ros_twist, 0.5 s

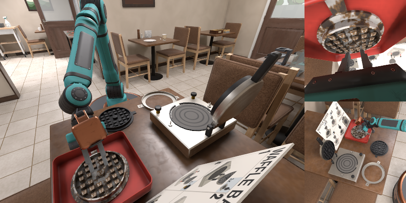R 842 -260 805, 72 4 -69, -5 100 0, 30. Camera 1151 -236 1200, -74 40 -54, 49 87 -2

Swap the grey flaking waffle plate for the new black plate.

twist: {linear: {x: -0.137, y: 0.070, z: 0.020}, angular: {x: -0.01, y: -0.03, z: -0.49}}
gripper: {position: 0.030}
